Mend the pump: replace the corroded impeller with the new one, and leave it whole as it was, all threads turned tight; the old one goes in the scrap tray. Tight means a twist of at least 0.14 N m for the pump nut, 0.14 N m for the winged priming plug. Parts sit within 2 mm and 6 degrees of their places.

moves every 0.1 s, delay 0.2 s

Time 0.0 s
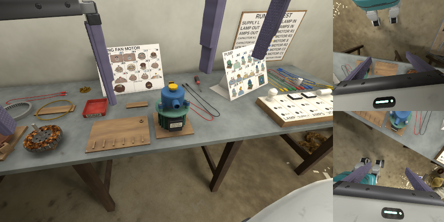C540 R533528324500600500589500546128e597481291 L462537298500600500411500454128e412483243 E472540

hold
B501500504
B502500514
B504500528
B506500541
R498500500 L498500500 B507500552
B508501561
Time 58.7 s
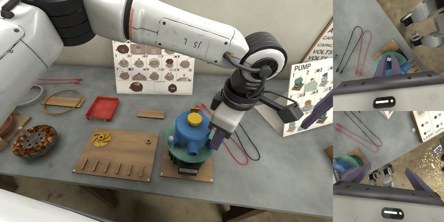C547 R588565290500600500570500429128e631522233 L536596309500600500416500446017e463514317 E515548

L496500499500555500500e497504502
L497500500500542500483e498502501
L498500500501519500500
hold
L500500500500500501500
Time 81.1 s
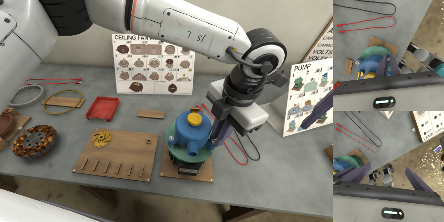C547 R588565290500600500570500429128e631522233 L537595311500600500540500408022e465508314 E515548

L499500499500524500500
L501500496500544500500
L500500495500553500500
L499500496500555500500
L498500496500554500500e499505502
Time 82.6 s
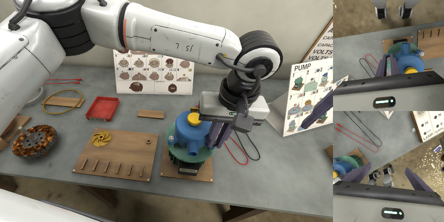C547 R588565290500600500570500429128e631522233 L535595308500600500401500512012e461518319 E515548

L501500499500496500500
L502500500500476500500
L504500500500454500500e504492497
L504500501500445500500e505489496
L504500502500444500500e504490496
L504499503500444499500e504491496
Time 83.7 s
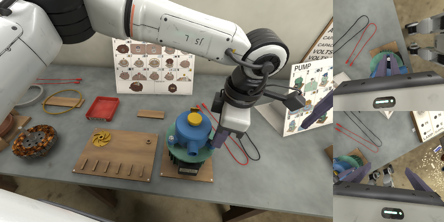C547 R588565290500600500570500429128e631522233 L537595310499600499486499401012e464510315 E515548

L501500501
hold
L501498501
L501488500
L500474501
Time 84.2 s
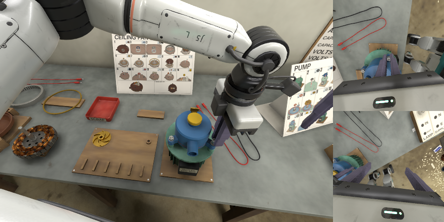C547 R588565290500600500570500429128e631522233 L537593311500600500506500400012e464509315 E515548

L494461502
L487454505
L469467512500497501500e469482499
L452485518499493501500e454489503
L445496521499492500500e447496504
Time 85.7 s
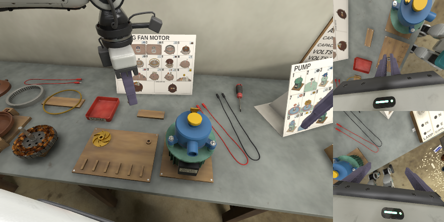C547 R588565290500600500570500429128e631522233 L470581338501600500536500407012e401509307 E515548

L483555507
L492558503501500500500
L498559501e503519507
L500559501e507520509
L500556501e508522509
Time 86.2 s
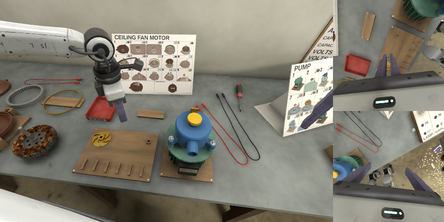C547 R588565290500600500570500429128e631522233 L461612341500600499539500408012e398521309 E515548

L500546500e509519508
L501535500e508513506
L501524500e506509504
L500515500e503506502
L500507500e501505501
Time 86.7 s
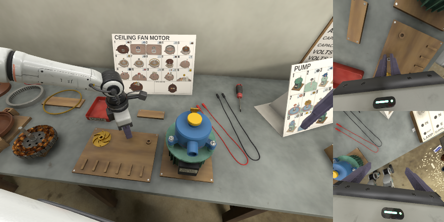C547 R588564290500600500570500429128e631522233 L461635341500600500539500408012e402530313 E515548

L500503500500500500511
hold
hold
hold
hold
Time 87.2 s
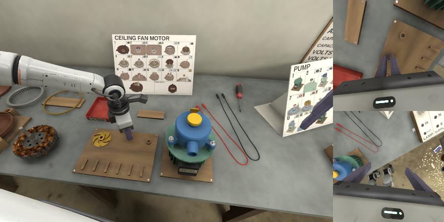C547 R588565290500600500570500429128e631522233 L461637342500600500539500408023e403532313 E515548

hold
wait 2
L500489500500498500497
L500474500500495500500
L500457500500491500500
L500446499500488500500
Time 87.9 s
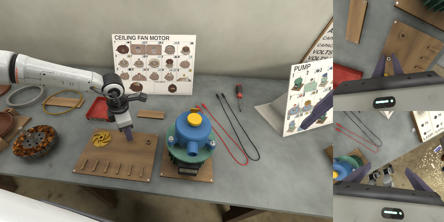C547 R588565290500600500570500429128e631522233 L461632341500600500542500409023e401529312 E515548

L500440500500485500500e492474490
L501438500499484500500e494473490
L504438499499484500500e499476493
L510440499499483501500e506476497
L523445500499481501500e519474504
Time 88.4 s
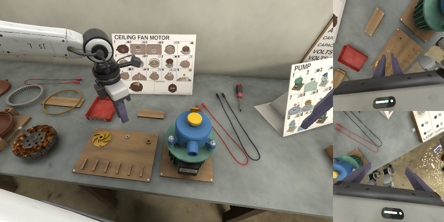C547 R588565290500600500570500429128e631522233 L462599341501600501565500424020e396516306 E515548

L535452500499479500500
L547464499500480500500
L555477499500481500500
L560488500500482500500
L562496500500484500500e557489512
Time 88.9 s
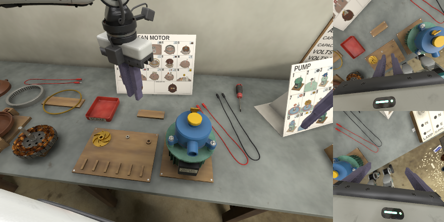C547 R588565290500600500570500429128e631522233 L486575341500600500590500457020e414504311 E515548

L562500499500485500500e558492508
L560502499500485499500
L555509500500486499500
L545517500501489499500
L527530501501494499500
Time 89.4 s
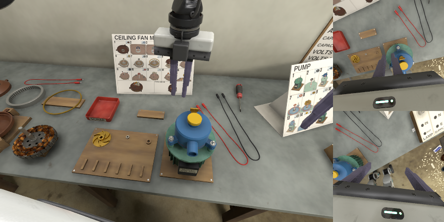C547 R588565290500600500570500429128e631522233 L516576340499600499598501482020e446502316 E515548

L509538501501498499500
L501535501
L499527501
L500519501
L500514501
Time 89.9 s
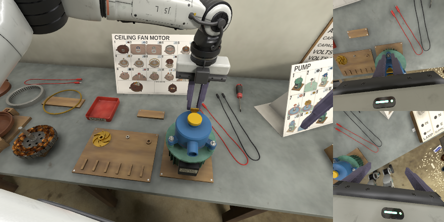C547 R588565290500600500570500429128e631522233 L523593340500600500599500488020e453510318 E515548

L499507500
L499502499500500500480
L500500500
hold
hold
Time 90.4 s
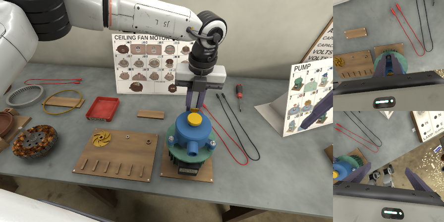C547 R588565290500600500570500429128e631522233 L523597340500600500599500488020e453511319 E515548

hold
hold
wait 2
L500500500500482500500
L499500500500464500500
L499500500500458500500e502490496
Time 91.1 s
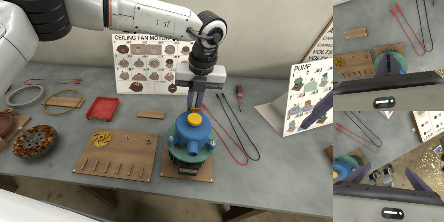C547 R588565290500600500570500429128e631522233 L523597340500600500600500499012e453511318 E515548

L499500500500461500510
L500500500500476500506
hold
hold
L500500500500504500500
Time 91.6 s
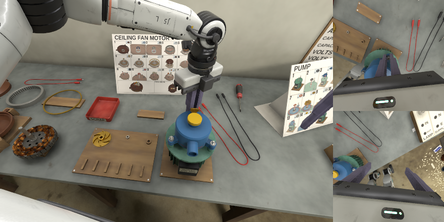C547 R588565290500600500570500429128e631522233 L523597340500600500587500550022e454508317 E515548

L499500502500520500500
L500500505500536500500
L502500504500543500500
L503500501500545500500
L503500499500546500500
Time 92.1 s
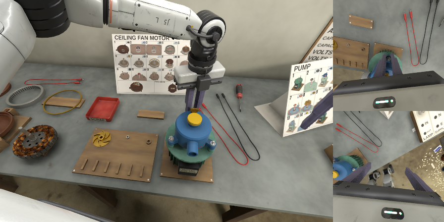C547 R588565290500600500570500429128e631522233 L523597341500600500600500506018e454511318 E515548

L503500500500542500482
L502500500500526500500
hold
hold
L499501500500496500500
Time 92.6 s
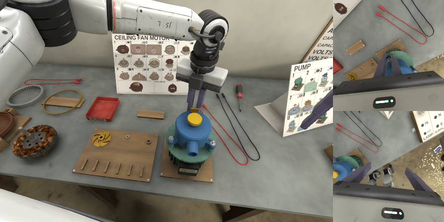C547 R588565290500600500570500429128e631522233 L524597341500600500586500450012e454514319 E515548

L498500500500480500500
L497500500500462500500e500491497
L496500500500454500500
L496500499500453500500
L497500499500453500500
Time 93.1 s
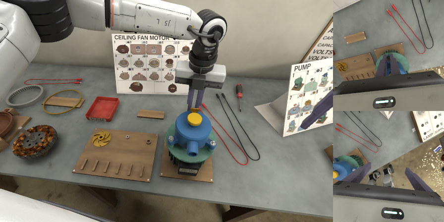C547 R588565290500600500570500429128e631522233 L523596342500600500600500505012e454511318 E515548

L497500498500453500500
L498500497500453500500
L498500497500457500510
L500500498500474500506
L501501499499491500500
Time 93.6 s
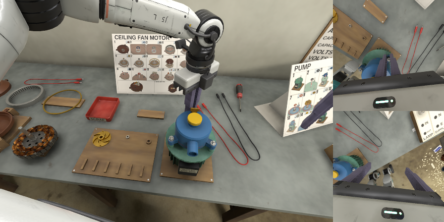C547 R588565290500600500570500429128e631522233 L521596341500600501563499578012e453506317 E515548

hold
L500500500500504500500
L501499502501524500500
L502500503500544500500
L503500503500553500500e501508503
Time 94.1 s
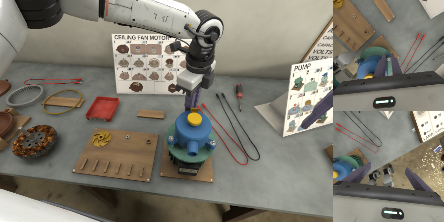C547 R588565290500600500570500429128e631522233 L521596341500600500572500569018e454507317 E515548

L504500502500554500500
L505500500500554500500
L504501500500554500500
L504500499501554500500
L503500498501555500500
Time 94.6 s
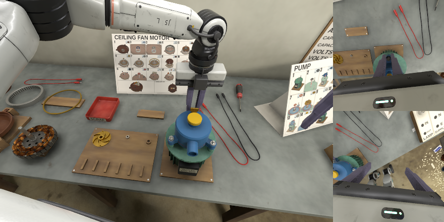C547 R588565290500600500570500429128e631522233 L524596341500600500597500474018e454512319 E515548

L503500497500555500500
L502500497500550500482
L501500499500531500500
hold
hold
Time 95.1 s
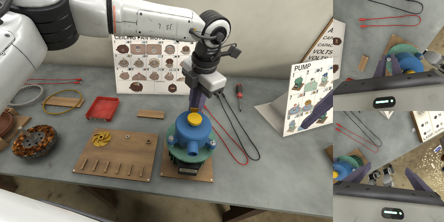C547 R588565290500600500570500429128e631522233 L525596340500600501540501408018e454516320 E515548

hold
hold
L500500501500496500500
L499500502500477500500e501494498
L498500503500456500500
L497500503500447500500
